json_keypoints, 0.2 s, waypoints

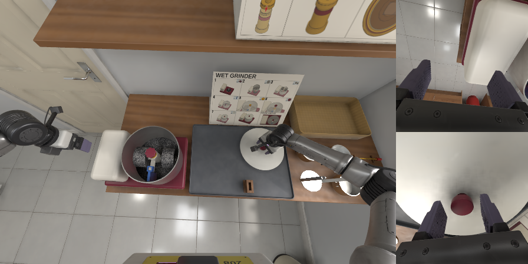R 436 -350 898, 0 0 -100, 84 54 0, 57. L 370 459 1131, 0 0 -100, -5 -100 0, 94. Base. Head 0 69. Camera 216 0 1672, 36 0 -93, 0 -100 0
{"right": {"points": [435.3, -349.9, 1017.8, 403.5, -370.8, 897.7, 467.8, -329.3, 897.9]}, "left": {"points": [370.4, 459.4, 1251.4, 367.7, 402.5, 1131.5, 373.0, 516.1, 1131.3]}, "base": [0.0, 0.0, 0.000], "head": [0.000, 1.200]}

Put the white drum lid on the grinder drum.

{"right": {"points": [435.1, -349.8, 1003.8, 403.5, -370.8, 883.7, 467.8, -329.3, 883.9]}, "left": {"points": [370.5, 459.5, 1251.6, 367.8, 402.5, 1131.7, 373.1, 516.1, 1131.5]}, "base": [0.1, 0.1, 0.000]}
